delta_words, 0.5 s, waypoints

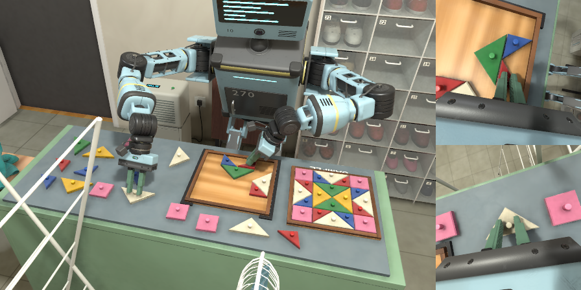R -252 817 849, -14 86 -48, -96 0 29, 23. L 121 810 992, -49 87 12, 23 -1 97, 7. Base. Camera 858, 1 60 80, 100 -1 0

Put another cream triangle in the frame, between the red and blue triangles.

R right 0 close 14 L down 2 open 15 B500500500
